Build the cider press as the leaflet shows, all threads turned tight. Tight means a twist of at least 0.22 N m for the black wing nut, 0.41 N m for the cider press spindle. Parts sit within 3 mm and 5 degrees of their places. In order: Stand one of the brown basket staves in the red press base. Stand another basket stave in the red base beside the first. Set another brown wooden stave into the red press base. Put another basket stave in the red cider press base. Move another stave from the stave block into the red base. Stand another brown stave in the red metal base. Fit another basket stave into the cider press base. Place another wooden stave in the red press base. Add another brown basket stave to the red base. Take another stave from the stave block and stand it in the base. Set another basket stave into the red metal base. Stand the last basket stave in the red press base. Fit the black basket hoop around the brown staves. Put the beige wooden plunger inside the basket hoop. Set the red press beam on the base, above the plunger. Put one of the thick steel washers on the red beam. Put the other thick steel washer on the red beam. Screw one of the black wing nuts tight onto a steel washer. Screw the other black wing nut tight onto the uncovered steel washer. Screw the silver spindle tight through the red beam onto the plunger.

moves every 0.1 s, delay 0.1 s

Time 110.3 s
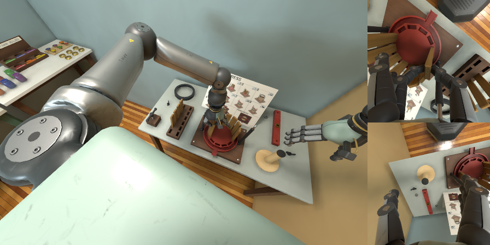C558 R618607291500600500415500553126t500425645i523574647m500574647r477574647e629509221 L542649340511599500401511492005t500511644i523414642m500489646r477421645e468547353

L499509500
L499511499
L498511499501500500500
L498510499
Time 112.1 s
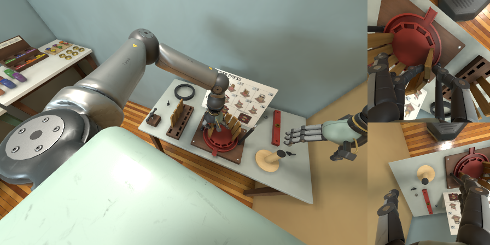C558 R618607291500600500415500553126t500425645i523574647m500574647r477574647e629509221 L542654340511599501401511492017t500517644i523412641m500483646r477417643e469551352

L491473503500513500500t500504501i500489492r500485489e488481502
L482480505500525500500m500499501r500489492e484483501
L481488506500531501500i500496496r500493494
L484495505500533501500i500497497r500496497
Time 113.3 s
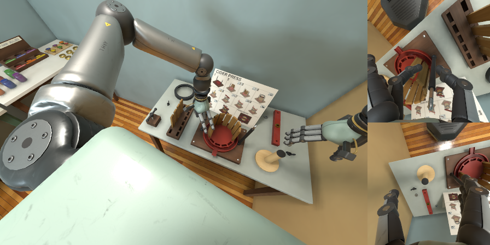C558 R618607291500600500415500553126t500425645i523574647m500574647r477574647e629509221 L522643347504599491463510592027t500523645i523398629m500479647r477400631e454535353

L477499508500534501500e497488498
L477499507500533500500e492496499
L478499507501533500500e488503500
L477500507501533500500e489503500
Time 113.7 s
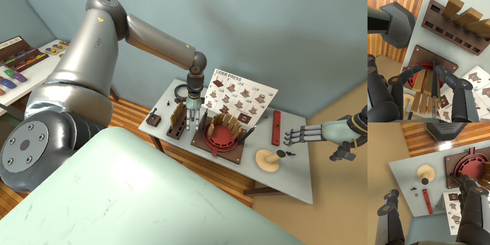C558 R618607291500600500415500553126t500425645i523574647m500574647r477574647e629509221 L512643351499599490512510599027t500523645i523398629m500479647r477400632e450532352

L477500507501533500500e488505500
L477499507501534500500e490501499
L479500507500534501500e493498499
L481500507500534501500e490505500
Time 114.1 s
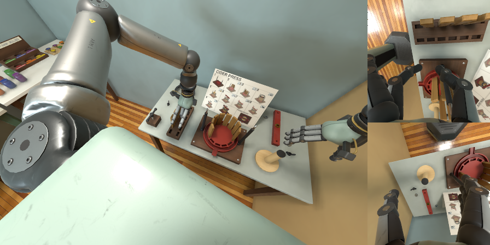C558 R618607291500600500415500553126t500425645i523574647m500574647r477574647e629509221 L503643355495600492559509580027t500523645i523398629m500479647r477400632e444533352

L482500506501533500500
L481501505501533500500
L483501504500533500500
L485501504500534500500e489505499
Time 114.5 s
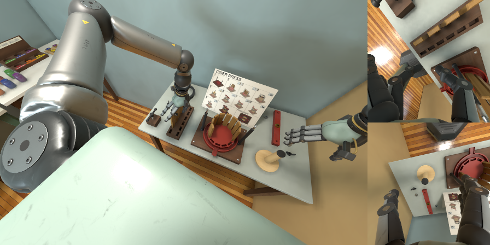C558 R618607291500600500415500553126t500425645i523574647m500574647r477574647e629509221 L495643358491600496590510542027t500523645i523398629m500479647r477400632e439533351

L486501504501534500500
L485503504501533500500
L482506505500533500500e484505497
L478511507500532500500e481514497
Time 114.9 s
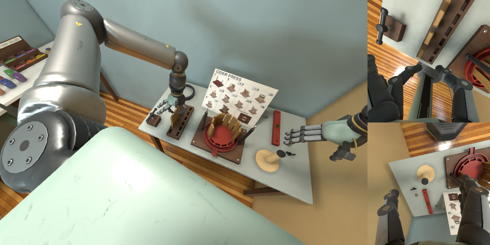C558 R618607291500600500415500553126t500425645i523574647m500574647r477574647e629509221 L489645360491600501599509494027t500523645i523398629m500479647r477400632e434534350

L483514505500526500500e484517498
L492515502501518500500e494516500
L497511500501510500500e500511501
L500504499500503500500e502505501
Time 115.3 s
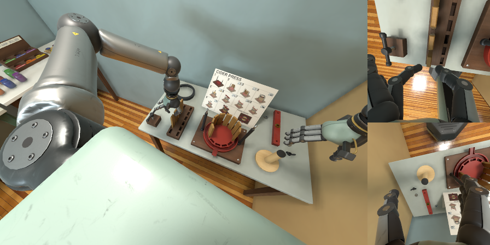C558 R618607291500600500415500553126t500425645i523574647m500574647r477574647e630509221 L483651362492600504591509460027t500523645i523398629m500479647r477400632e427541349

hold
hold
L499498499
hold
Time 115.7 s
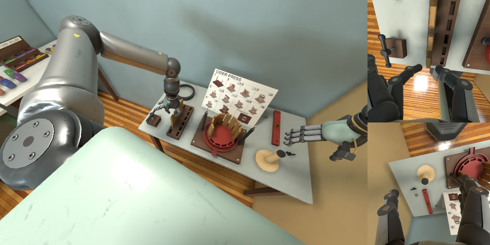C558 R618607291500600500415500553126t500425645i523574647m500574647r477574647e629509221 L483652362492600504591509459027t500523645i523398629m500479647r477400632e427542350

L499501499
L499509499
L499517500
L499520500501500501500e507514503
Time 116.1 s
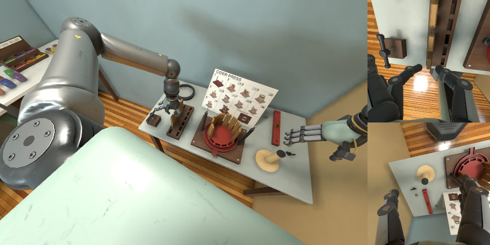C558 R618607291500600500415500553126t500425645i523574647m500574647r477574647e629509221 L483655362492600503591509459027t500523645i523398629m500479647r477400632e427543350

L499518500t500497500m500502500r500497498e503517502
L499511499t500494500m500506500
L499505499
Lt500494500m500506500
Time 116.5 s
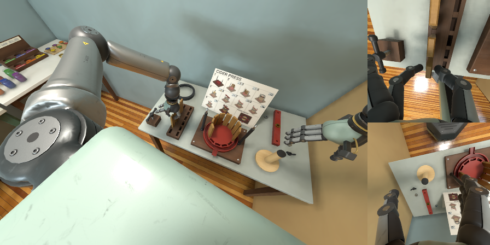C558 R618606291500600500415500553126t500425645i523574647m500574647r477574647e629509221 L483661363491600504591510459020t500520645i523398629m500482647r477398630e428548350

Lt500494500m500506500
Lt500494500m500506500
Lt500494500m500506500
Lt500495498m500507497
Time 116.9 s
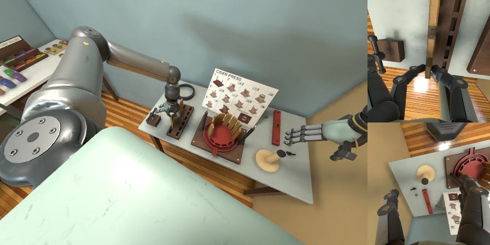C558 R618606291500600500415500553126t500425645i523574647m500574647r477574647e629509221 L483661363491600504591510459009t500514646i523398629m500487647r477398629e428548350

Lt500486493i500504503m500522488r500504504
Lt500478488i500506505m500534479r500506505
Lt500475486i500506505m500537476r500506505
L500500498i500506505m500537476r500506505
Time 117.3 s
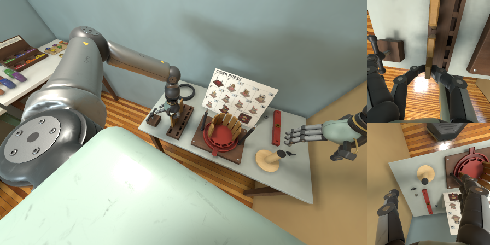C558 R618606291500600500415500553126t500425645i523574647m500574647r477574647e629509221 L483661363491600504591510459005t500512645i523402632m500489646r477402633e428548350

Li500506505r500506505
Li500507505r500507505
Li500507504
Li500507504
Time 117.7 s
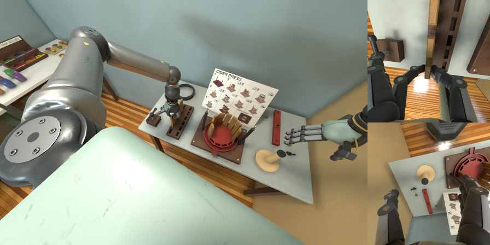C558 R618606291500600500415500553126t500425645i523574647m500574647r477574647e629509221 L483661362491600504591510459005t500512644i523409638m500489646r477409638e428548350

Li500507504r500504503
L500491499i500507504r500505503
L500478499i500507504r500504502
L503466494500497500500i500506503r500501500
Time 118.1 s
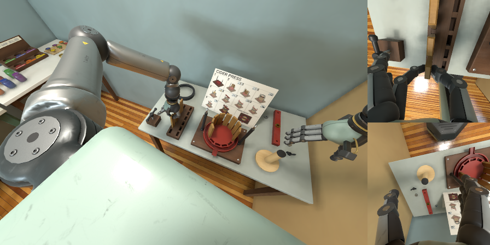C558 R618606291500600500415500553126t500425645i523574647m500574647r477574647e629509221 L483659362491600504591510459005t500512644i523417643m500489646r477414642e428548350

L507461484500493500500r500501501
L514466470499487500500r500504502
L522475456499481500500r500503501e520486505
L527483448500479500500r500499499e533482507
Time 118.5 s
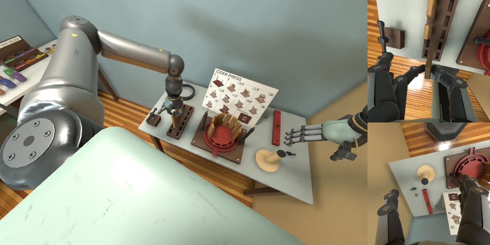C558 R618606291500600500415500553126t500425645i523574647m500574647r477574647e630509221 L488644353491600503596509473005t500512644i523422645m500489646r477417643e427542350

L528488445500481500500r500501500e539487507
L532491448499482500500r500503501e547487506
L540491455499480500500e554487505
L548490468499479500500r500504502e558492501
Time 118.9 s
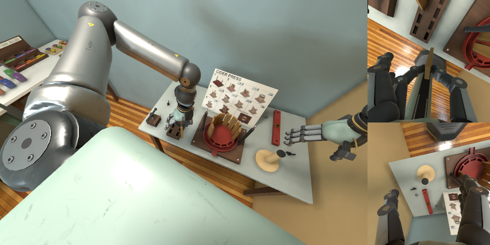C558 R618607291500600500415500553126t500425645i523574647m500574647r477574647e629509221 L501640331490600501600509501005t500512644i523422645m500489646r477419644e443536352

L555491486499481499500e555492496
L561491498500481499500e554487492
L561492505500481499500e550493490
L557500506500480499500e546506490
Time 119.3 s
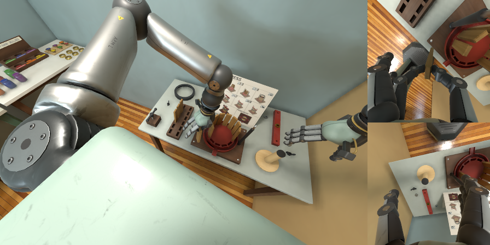C558 R618607291500600500415500553126t500425645i523574647m500574647r477574647e629509221 L525636326491600498595509530005t500512644i523422645m500489646r477422645e468531351

L553511507500479499500e543515490
L537519505500483499500
L519522503500488499500
L504518501
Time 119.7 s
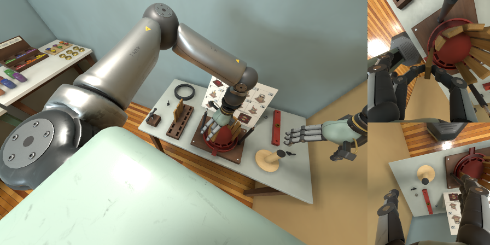C558 R618607291500600500415500553126t500425645i523574647m500574647r477574647e628509221 L545641328492600495583509555005t500512644i523422645m500489646r477422645e485535347

L498510500500498499500
hold
hold
L499499500
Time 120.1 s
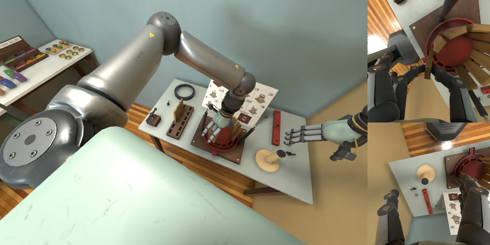C558 R618607291500600500415500553126t500425645i523574647m500574647r477574647e629509221 L546645328493600495581509558005t500512644i523422645m500489646r477422645e487539347

hold
hold
hold
hold
L497499500
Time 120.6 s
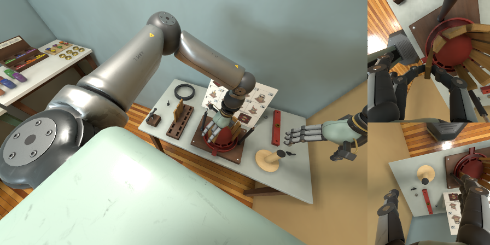C558 R618607291500600500415500553126t500425645i523574647m500574647r477574647e629509221 L546645328493600495581509558005t500512644i523422645m500489646r477422645e487539347

hold
hold
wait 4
L500501501500500501500
L501502503
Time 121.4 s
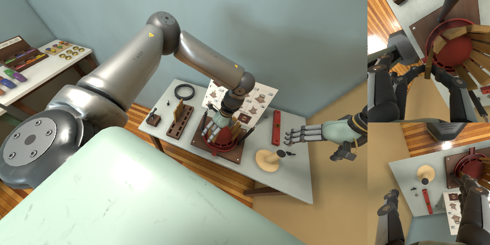C558 R618607291500600500415500553126t500425645i523574647m500574647r477574647e629509221 L545645328493600495581509558005t500512644i523422645m500489646r477422645e486539347

L501502503500500501500
L501501502500500501500
L500501502500500501500
L500501501
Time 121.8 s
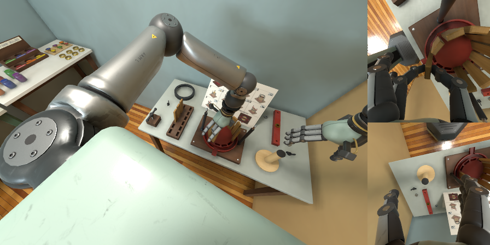C558 R618607291500600500415500553126t500425645i523574647m500574647r477574647e629509221 L546646330491599495581511558005t500512644i523422645m500489646r477422645e488540346

L499500500
L499499500
hold
hold
hold
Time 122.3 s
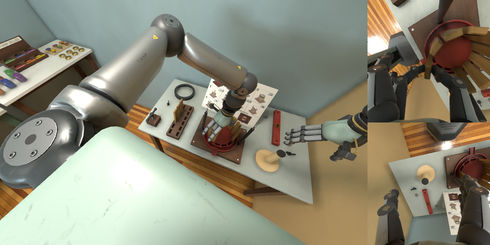C558 R618607291500600500415500553126t500425645i523574647m500574647r477574647e629509221 L547647330490599495581511558005t500512644i523422645m500489646r477422645e489540346

L499501500
L499504500
L498506500
L498507499
L498509499
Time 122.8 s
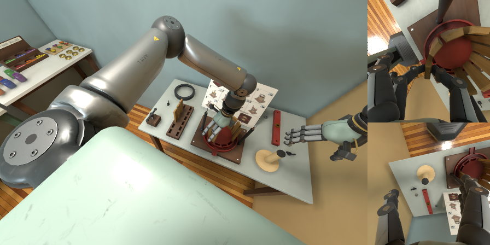C558 R618607291500600500415500553126t500425645i523574647m500574647r477574647e629509221 L547648330490599495581511558005t500512644i523422645m500489646r477422645e489541346

L498511500
L498511500
L499509500
L499504500
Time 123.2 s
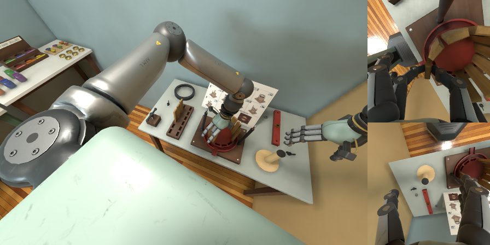C558 R618607291500600500415500553126t500425645i523574647m500574647r477574647e629509221 L546653330490599495581511558005t500512644i523422645m500489646r477422645e490544346

L499501499
hold
hold
Lt500482491m500530483
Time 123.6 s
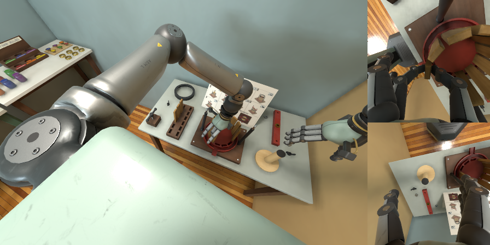C558 R618607291500600500415500553126t500425645i523574647m500574647r477574647e629509221 L547655330490599495581511558005t500512644i523422645m500489646r477422645e490545346

L498499500t500494498m500511496
Lt500501500m500500501
L499499500m500499500
Lt500500499
Lt500501500m500500499
L498498499t500503500m500498499
L498494499t500507500i500492496m500494499r500492496
L495482500500504499500t500509500i500485491m500492499r500486492
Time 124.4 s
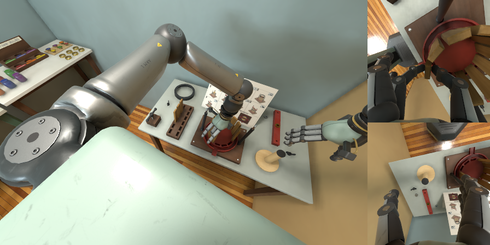C558 R618607291500600500415500553126t500425645i523574647m500574647r477574647e629509221 L546654330490599495581511558011t500515645i523422645m500486647r477422645e490545345

L489471502500510499500t500507500i500484490m500494500r500481488
L473467507500517500500t500504500i500485490r500487491
L458471512500521500500i500489492r500489491e464471509
L447480516500522500500r500493494e455476510
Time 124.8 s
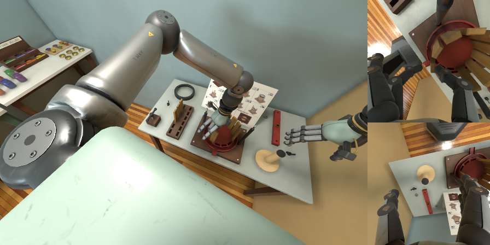C558 R618607291500600500415500553126t500425645i523574647m500574647r477574647e629509221 L541644332490599496589510545025t500522645i523406635m500479646r477405635e484537348

L441490518500521500500i500496497e450484509
L441497522500519500500e448491507
L445499527500518500500i500499499e449494504
L451500534500518500500r500499499e453496501
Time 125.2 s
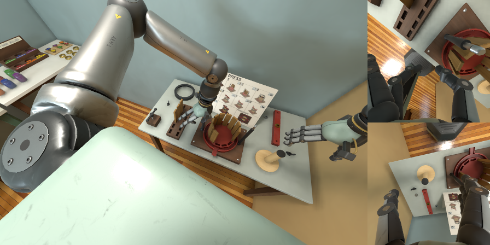C558 R618607291500600500415500553126t500425645i523574647m500574647r477574647e629509221 L518639340490600499598510516026t500523645i523398630m500479646r477399630e462529351

L456500540500519500500e457500499
L460501545500519500500i500497497e461507498
L463504547500520500500i500497497e467512498
L467514543501521500500i500497497e475518499
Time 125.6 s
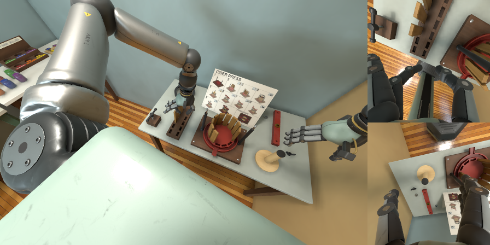C558 R618607291500600500415500553126t500425645i523574647m500574647r477574647e629509221 L499639358491600501599509488026t500523645i523401632m500479646r477398629e442529351

L472522538501520500500e485522501
L482525523501515500500i500497498e494522502
L493522508501508500500e498519502
L499514500i500496496e502514502
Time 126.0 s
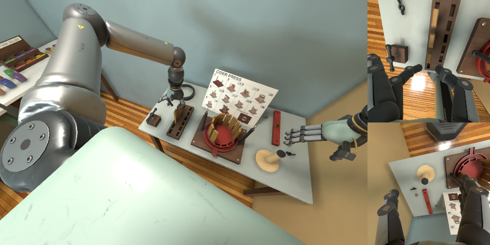C558 R618607291500600500415500553126t500425645i523574647m500574647r477574647e630509221 L488648373492600503592508462026t500523645i523401632m500479646r477398629e434537351

L501504499501501500500i500498498e502505501
Le503502501
hold
hold
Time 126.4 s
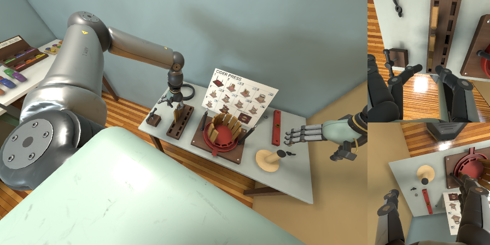C558 R618607291500600500415500553126t500425645i523574647m500574647r477574647e629509221 L487651374492600504591509459026t500523645i523398629m500479646r477398629e433541351

hold
hold
hold
L500499498
L501499498
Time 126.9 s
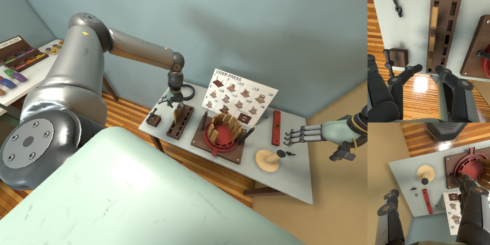C558 R618607291500600500415500553126t500425645i523574647m500574647r477574647e629509221 L488652374492600504591509459026t500523645i523398629m500479646r477398629e433541351

hold
hold
hold
L500509498e503510501
L500519498500500501500e506519503
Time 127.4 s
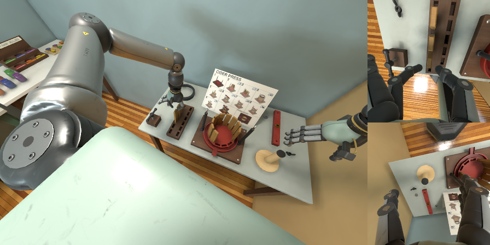C558 R618607291500600500415500553126t500425645i523574647m500574647r477574647e629509221 L488652373492600504591509459026t500523645i523398629m500479646r477398629e433541351

L500522498e507519503
L500518499t500499500m500501500
L499513498t500495500m500504500
L500504499
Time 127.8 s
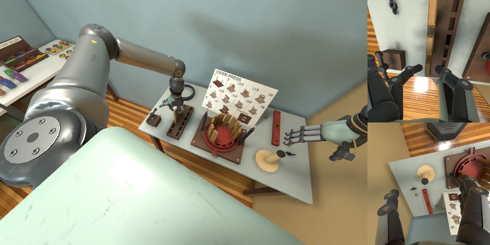C558 R618607291500600500415500553126t500425645i523574647m500574647r477574647e629509221 L488660373491600504591510459026t500523645i523398629m500479646r477398629e435548352

Lt500495500m500504500
L499500499t500495500m500504500
Lt500495500m500504500
Lt500495500m500504500
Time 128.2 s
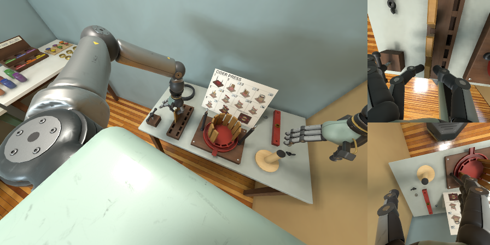C558 R618607291500600500415500553126t500425645i523574647m500574647r477574647e629509221 L488662373491600504591510459016t500517645i523398629m500483646r477398629e435548352

Lt500495500m500504500
Lt500495500m500504500
L500496499t500495498i500501501m500508497
L500484499t500487493i500505504m500523488r500502502
